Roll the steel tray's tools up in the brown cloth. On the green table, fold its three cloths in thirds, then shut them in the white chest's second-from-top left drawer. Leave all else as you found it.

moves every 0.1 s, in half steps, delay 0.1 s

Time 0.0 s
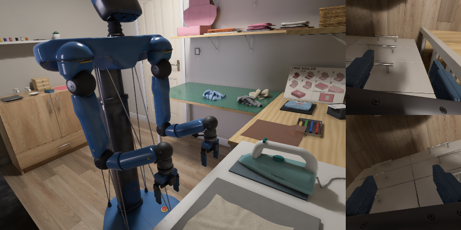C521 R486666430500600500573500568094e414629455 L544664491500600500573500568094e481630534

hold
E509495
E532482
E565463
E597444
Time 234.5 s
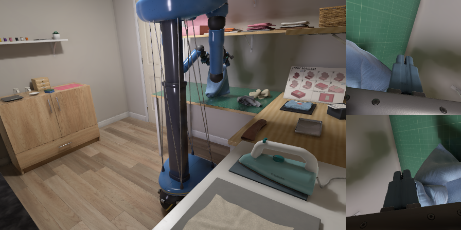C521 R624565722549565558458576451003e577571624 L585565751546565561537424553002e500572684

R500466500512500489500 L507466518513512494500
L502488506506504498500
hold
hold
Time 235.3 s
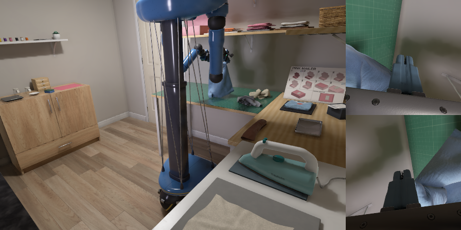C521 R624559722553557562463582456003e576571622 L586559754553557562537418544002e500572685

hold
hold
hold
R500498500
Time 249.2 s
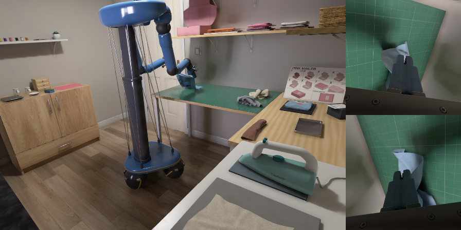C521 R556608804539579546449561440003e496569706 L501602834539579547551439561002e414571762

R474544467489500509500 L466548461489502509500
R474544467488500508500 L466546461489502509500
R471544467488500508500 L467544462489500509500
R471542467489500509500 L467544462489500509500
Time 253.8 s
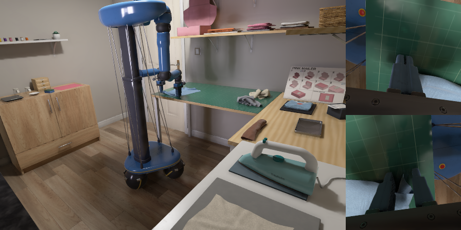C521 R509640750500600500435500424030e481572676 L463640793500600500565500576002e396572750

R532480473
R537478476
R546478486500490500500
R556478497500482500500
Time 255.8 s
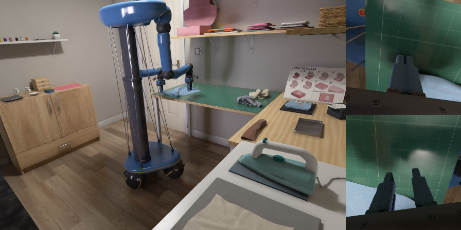C521 R534628749500600500454500411030e486572686 L463640793500600500565500576002e396572750

R420516505500530500500
R429516503500530500500
R444518503501524502500
R457520502501516502500
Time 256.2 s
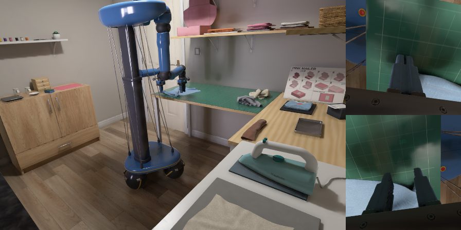C521 R518631750501600500435500424036e482572679 L463640793500600500565500576002e396572750

R466522500500510500500
R474520501500510500500
R484512500
hold
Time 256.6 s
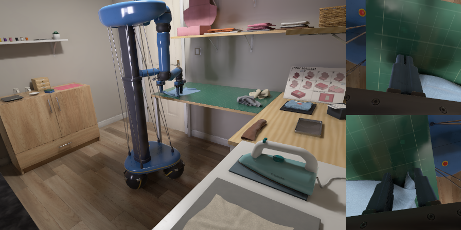C521 R511636750501600500429500430036e481572676 L463640793500600500565500576002e396572750

hold
hold
hold
R497510500500502500500
R494520500500504500500
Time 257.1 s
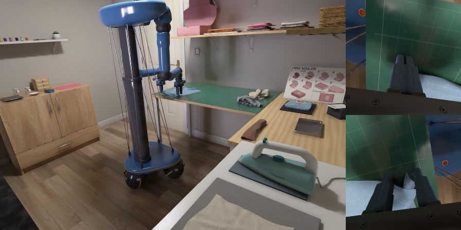C521 R511636750500600500429500430036e481572676 L463640793500600500565500576002e396572750

R493522501500504500500
R493520501500504500500
R494520502500504500500
R496520501500504500500
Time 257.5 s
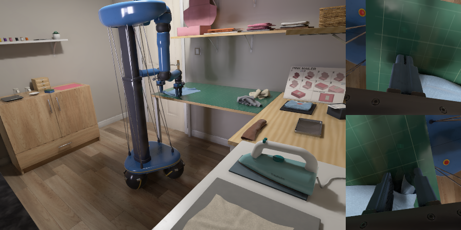C521 R509641750500600500426500432036e481572676 L463640793500600500565500576002e396572750

R497512500
hold
hold
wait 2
R500500500500502500482
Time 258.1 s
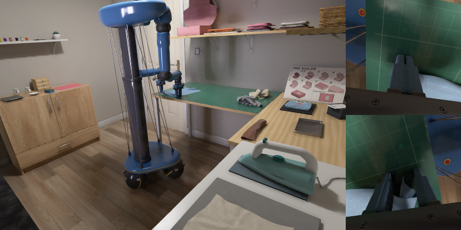C521 R509644750500600499426500433036e481572676 L463640793500600500565500576002e396572750

hold
hold
hold
hold
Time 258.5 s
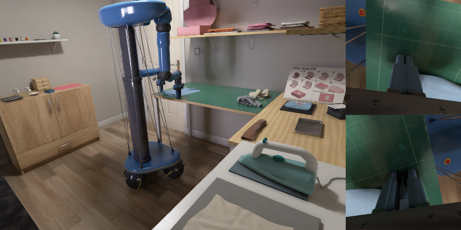C521 R509644750500600499425500434018e481572676 L463640793500600500565500576002e396572750

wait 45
R499500498500500500491
R499500498500500500491
R500500500500500500491
hold
R500500500500500500495
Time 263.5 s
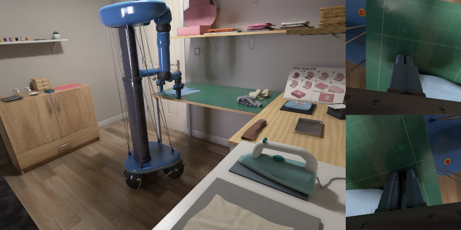C521 R509644750500600499425500434008e481572676 L463640793500600500565500576002e396572750

hold
hold
hold
hold
hold
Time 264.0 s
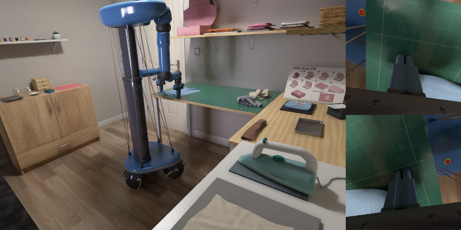C521 R509644750500600499425500434002e481572676 L463640793500600500565500576002e396572750

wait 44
R499466498500494500500 L497472497
R496434495500490500500 L493446492
R495424494500488500500 L491436489498500501500
R495426494500488500500 L492436491
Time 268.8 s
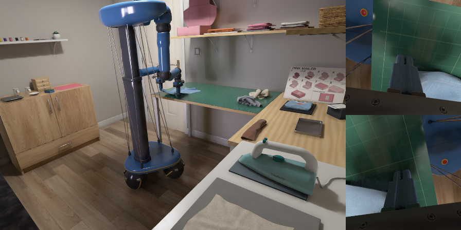C521 R508635750500600500428500430002e481572675 L462633792500600500565499576002e394572749

R497424497500488500500 L495434494
R501426502502488499500 L500436500502500499500
R510428512508492493500 L509434511508500493500
R520430523515498487500 L518432518515500487500
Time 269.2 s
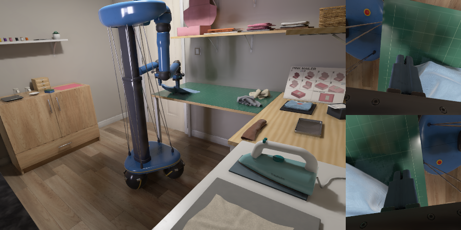C521 R509616750503600503435504424002e481572674 L462616792503600503565496576002e394572748

R526430527520500483500 L524430524520500483500
R528428529521500482500 L526430527521500482500
R529428531521500482500 L528428529521500482500
R530428532521500482500 L529428531521500482500
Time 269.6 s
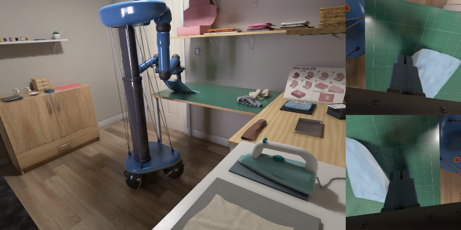C521 R515600756516597518437524426002e481572675 L467600797516597518563476574002e394572749

R530428532521500482500 L529428531521500482500
R530428532520500483500 L529428531521500482500
R529428531520500483500 L529428531520500483500
R530428532521500482500 L529428531520500483500
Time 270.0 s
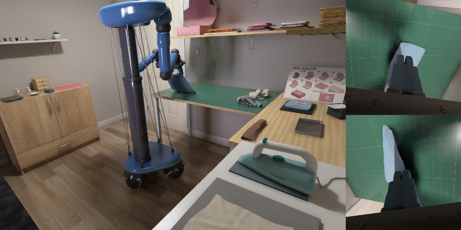C521 R520586763527591531441541431002e482572678 L473586803527591531559459569002e396572750

R530430535521500482500 L530428532521500482500
R531428536521500482500 L530428535521500482500
R531430536521500482500 L533430538521500482500
R533430538521500482500 L533430538521500482500
